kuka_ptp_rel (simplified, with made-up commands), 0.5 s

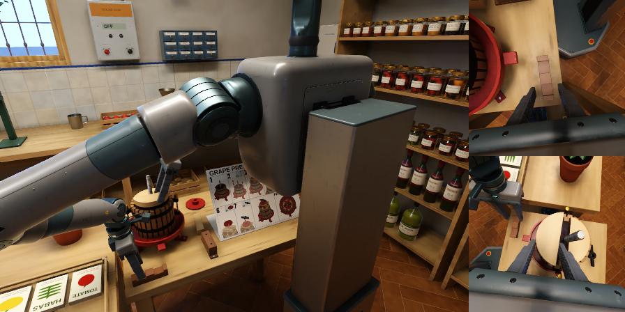R joints 62 -2 -84 93 -122 76 11, 484 249 992, 6 38 -92, 99 -16 -1, 55. L joints 25 71 -70 116 -120 55 -52, 349 388 819, -2 -17 -99, -99 15 0, 54. Torso joints 883. Base. Camera -385 484 1528, 76 -51 -40, -56 -83 -1

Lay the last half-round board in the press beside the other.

R: PTP_REL {A1 -0.01, A2 0.20, A3 -0.38, A4 -1.81, A5 0.62, A6 -1.20, A7 -3.15}
R: GRIP(45.4)
L: PTP_REL {A1 -0.99, A2 -1.66, A3 -0.50, A4 -2.77, A5 -0.89, A6 -1.48, A7 -0.81}
